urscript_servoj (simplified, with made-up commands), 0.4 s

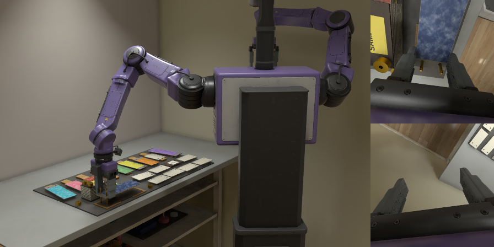R joints 142 19 60 82 102 112 -167, 483 -75 461, 0 0 -100, 0 100 0, 94. L joints 119 39 -65 122 105 -49 -3, 67 564 53, 0 0 -100, -63 -78 0, 55. Torso joints 826. Base. Camera -1448 280 678, 97 -1 -24, -1 -100 -1
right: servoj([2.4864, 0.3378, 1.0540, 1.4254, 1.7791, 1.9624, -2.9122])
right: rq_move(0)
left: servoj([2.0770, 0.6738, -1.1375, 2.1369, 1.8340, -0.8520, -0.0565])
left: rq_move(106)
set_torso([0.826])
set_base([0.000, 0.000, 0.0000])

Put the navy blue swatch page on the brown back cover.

left: servoj([2.0625, 0.7050, -1.1039, 2.1150, 1.8506, -0.8257, -0.0829])
left: rq_move(127)
set_base([0.000, 0.000, 0.0001])
